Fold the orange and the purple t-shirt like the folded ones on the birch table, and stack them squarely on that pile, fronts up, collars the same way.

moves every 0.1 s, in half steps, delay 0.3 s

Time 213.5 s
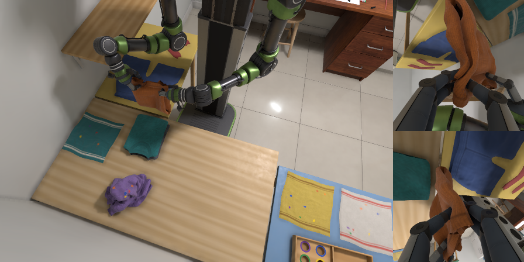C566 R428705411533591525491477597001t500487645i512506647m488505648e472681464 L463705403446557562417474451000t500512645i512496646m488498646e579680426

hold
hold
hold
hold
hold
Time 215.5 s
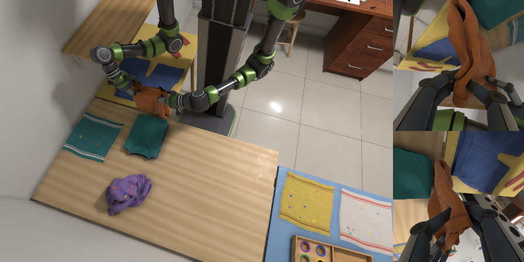C566 R427710407543587526489476596001t500487645i512506647m488505648e467681460 L461712397449560562416478451000t500512645i512496646m488498646e574681423

R493506464509492501500 L493506463498500494500
R493506463509492501500 L493506463498502494500
R490506461509492501500 L493508463498502494500
R490508461506494500500 L491508463500502494500
R490508461506496498500 L491510463500500494500
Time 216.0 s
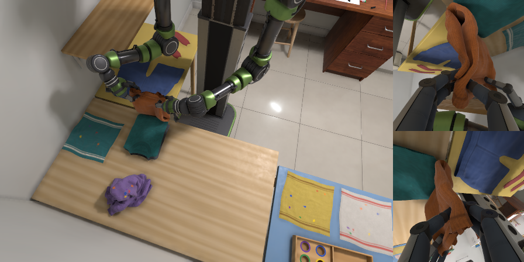C566 R425713400543584532484472595001t500487645i512506647m488505648e461681455 L459713390452562561415482451000t500512645i512496646m488497646e568681419

R490510461 L491512463501500491500
R493512463503498497500 L491512463501500491500
R492512461503498497500 L492512461501500491500
R490512461505498494500 L493514463501500491500
R490512461 L490516461501500491500
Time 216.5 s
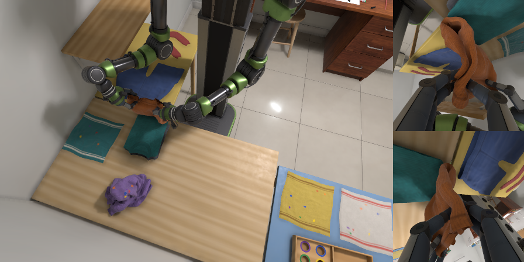C566 R423715392542582538480467592001t500487645i512506647m488505648e455680448 L457716382455564562413486452000t500512645i512496646m488497646e562681413

R491514463503500495500 L491518463503500491500
R491516465503502495500 L491520463505500490500
R491518465501502496500 L493520464505498490500
R491520465501502496500 L494524466505498490500
R492522467501502496500 L492524467505498490500
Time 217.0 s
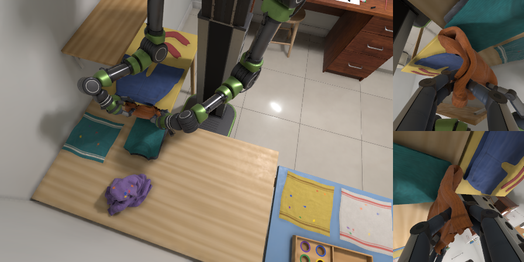C566 R421718383544579541478465591001t500487645i512506647m488505648e449678440 L454719374460566563413493452000t500512645i512496646m488497646e555679406

R492524467500502494500 L492524467505498488500
R492524469 L492524467505498488500
R492524467498502494500 L494526468507498488500
R492524469499502496500 L493526471507498489500
R493524471498502494500 L494526473507496488500
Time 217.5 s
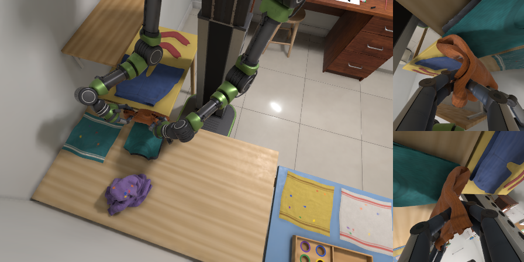C566 R419722376548577542477465591001t500487645i512506647m488505648e444675434 L452725366464566566413502451000t500512645i512496646m488497646e548677399

R494524473499504496500 L494526473507496488500
R494524475499504496500 L496526474507496488500
R494524475499504496500 L496524474507496488500
R495524476499504496500 L495524478507496488500
R495524476499504496500 L495522478507496488500
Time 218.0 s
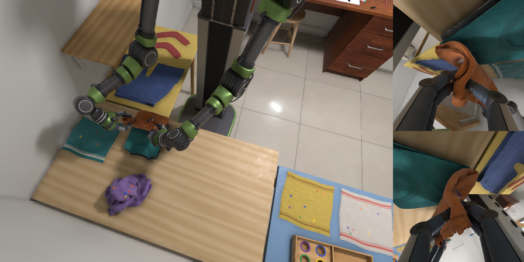C566 R417728369552575541477466591001t500487645i512506647m488505648e439672428 L451731360469565569415513450000t500512645i512496646m488497646e542673391

R495524478499504496500 L497522482505496490500
R495524478499504498500 L499520482503494491500
R496522480 L499520484503494489500
R497522482502502499500 L500518485503494489500
R497520484 L498514488503494491500
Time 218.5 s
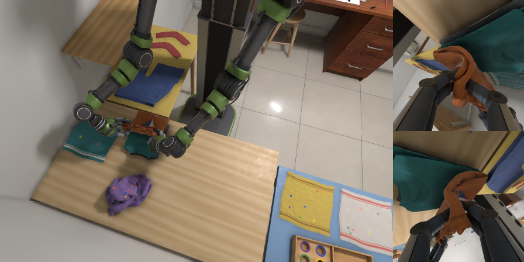C566 R415734364556573539479467592001t500487645i512506647m488505648e435669423 L449736355473564572418523448000t500512645i512496646m488497646e535668383

R497520484502500499500 L499514490501494491500
R498518486502500499500 L499514490501496491500
R498518486 L500512492501496491500
R498516488502500501500 L500510492502496493500
R499514490 L501508496502496493500
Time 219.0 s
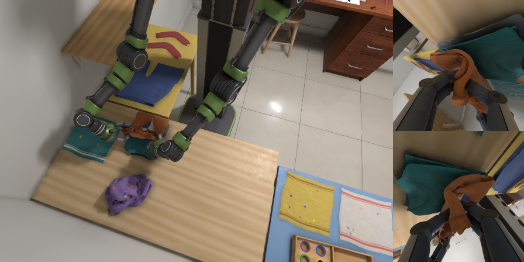C566 R414739359557572539479466592001t500487645i512506647m488505648e431664417 L448740351474564572422530445000t500512645i512496646m488497646e531663378

L503504497
R501502498500500500500
R502498501
hold
hold
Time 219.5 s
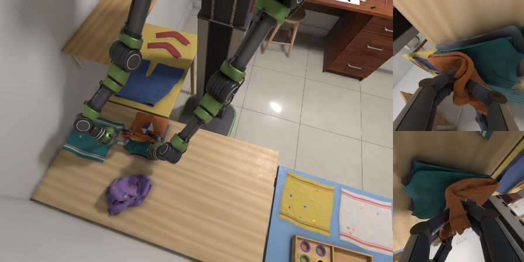C566 R413743357557571541479465591001t500487645i512506647m488505648e427658411 L448743350476564573425535444000t500512645i512496646m488497646e527659375

hold
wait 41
R502500501 L502502501
R502502499499500502500 L502504499498498499500
R502506499 L504508499
R504510499499500502500 L504510499497496497500
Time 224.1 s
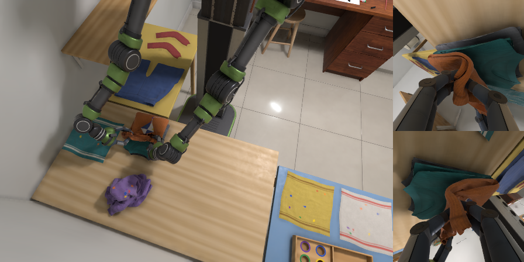C566 R413743357558571541479465591001t500487645i512506647m488505648e426658411 L448743349476564573425536444000t500512645i512496646m488497646e527659374

R504512499497502503500 L505512496497496497500
R504512499 L503512497495496497500
R504512499497502505500 L503512497495496497500
R504512499 L503512497495496497500
R504512499497500505500 L505512496495494497500
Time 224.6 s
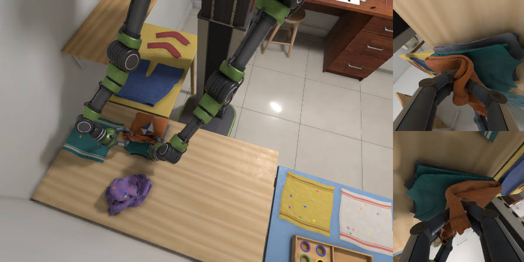C566 R413745356557572539480465592001t500487645i512506647m488505648e426657409 L448746349475566571427536442000t500512645i512496646m488497646e526658374

R504512499 L505510496
R504510499497500503500 L504510499497496497500
R504506499 L504506499
R502504501 L504504501498498499500
R502500501
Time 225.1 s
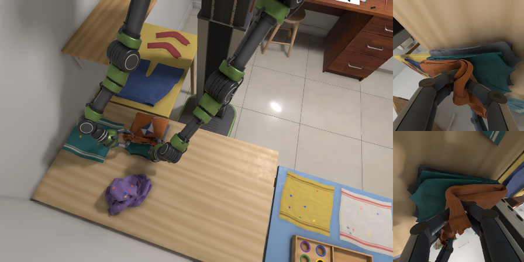C566 R413749355555574538481466592001t500487645i512506647m488505648e426656409 L448749348474568568430535438000t500512645i512496646m488497646e525658374

L505500503
hold
hold
hold
Rt500521490i500483491m500483491 Lt500481491i500515492m500513493
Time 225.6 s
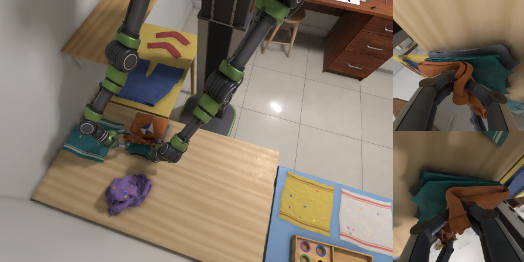C566 R413749355555575538482467593001t500487645i512506647m488505648e425655408 L448750347474569567431535437000t500512645i512496646m488497646e525657373

Rt500504497i500501498m500501498 Lt500498498i500497499m500496499
Rt500480501i500522500m500525500 Lt500521501i500477501m500473501
Rt500468501i500536500m500532500 Lt500527502i500462500m500460501
Rt500466500i500535499m500538499 Lt500532501i500463499m500462500
Rt500481499m500523498 Lt500524499i500477499m500478499
Rt500494499i500509499m500512499 Lt500510499i500491499
Lt500502500m500498500
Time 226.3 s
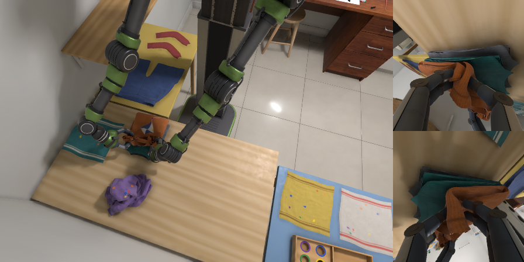C566 R413750355555575538482467593033t500472646i512523648m488522648e425655408 L448750347474569567431535437033t500527646i512478648m488477647e525657373

Rm500501500 Lt500498500
hold
Lt500499500
hold
hold
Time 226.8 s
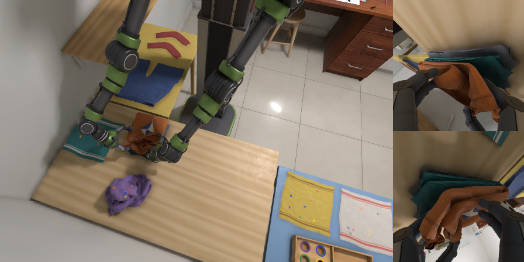C566 R413750355555575538482467593073t500454645i512544647m488545647e425655408 L448750347474569567431535437074t500546645i512456647m488456647e525657373

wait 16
R504496501498500501500 L500496500498500501500
R503496497494500502500 L497496497494500502500
R502496493492500502500 L494496495490500503500
R501496491490500501500 L494496494489500504500
R501496489488500502500 L491496492489500504500
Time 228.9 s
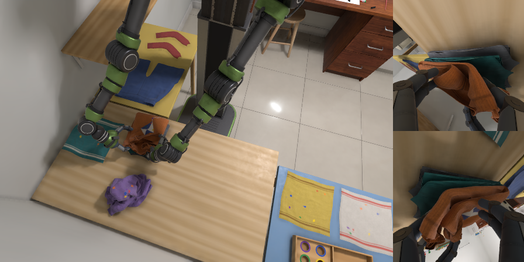C566 R413750355555575537482467593073t500454645i512544647m488544647e425655408 L448750347474570567431535437073t500546645i512456647m488456647e525657373

R503498489488498502500 L491496490487498504500
R502498487486498502500 L491498490487498504500
R502498485486498502500 L490498488485498505500
R500496485486500502500 L490496486485500505500
R500496485484500503500 L490496486483500505500
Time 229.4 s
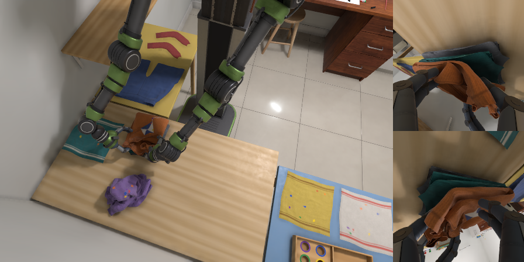C566 R413750352554578532482473595073t500454645i512544647m488544647e427658410 L445750345473574562430529434073t500546645i512456647m488456647e525659375

R502496485484500503500 L491496484483500505500
R502496485484498503500 L493496483483500505500
R502496485485500505500 L495496483483500505500
R501496483485500505500 L495496483483500505500
R502498485485500505500 L495496483483500505500
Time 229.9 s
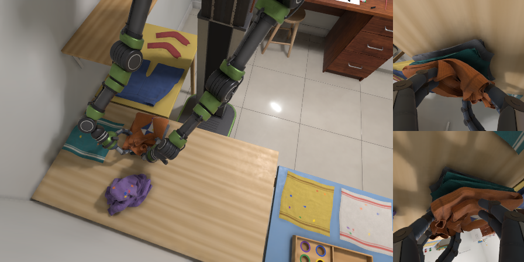C566 R413750348552582524481484597073t500454645i512544647m488544647e428660412 L443750341470579553430518431073t500546645i512456647m488456647e527661378

R501496483485500505500 L495496485483500505500
R500496485485500505500 L495498485485500505500
R500496485485500505500 L496498487485500505500
R500498487487500504500 L495496485485500505500
R500498487487500504500 L498496486485500505500
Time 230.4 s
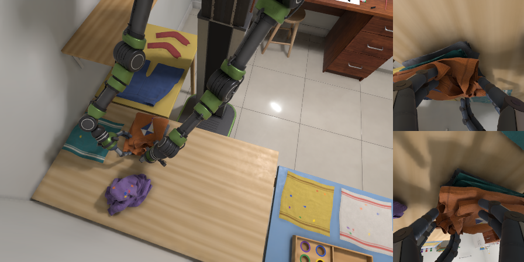C566 R412750344550586515481494598073t500454645i512544647m488544647e430662414 L441750337467584542429507430073t500546645i512455647m488456647e528663380

R500496487489500504500 L498496486487498504500i500501500
R500496487489500504500 L498498488489500504500
R501496489490500503500 L499498490489500504500
R501498491492500502500 L500498492490500503500
R501498496494500502500
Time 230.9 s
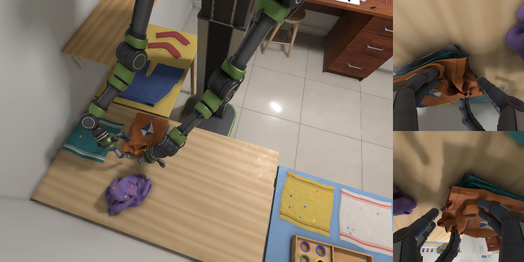C566 R412750341547588506481503598073t500454645i512544647m488544647e431664416 L439750333464587533429497430073t500546645i512455646m488456647e529664382

Li500502500
R502496501
hold
hold
hold
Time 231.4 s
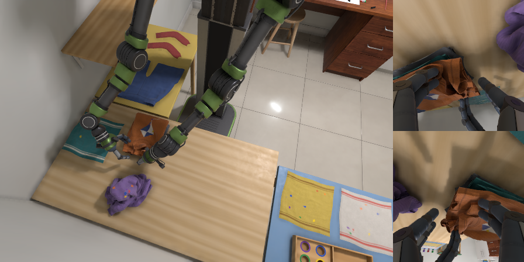C566 R411749339546589501481508598073t500454645i512544647m488544647e432664417 L439750332463589528429492430073t500546645i512455646m488456647e530665382

hold
Li500503500
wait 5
R502498501
Li500502501
hold
hold
Li500502500
hold
R502500501
R502502501 Li500501499
R502506501
R502508501
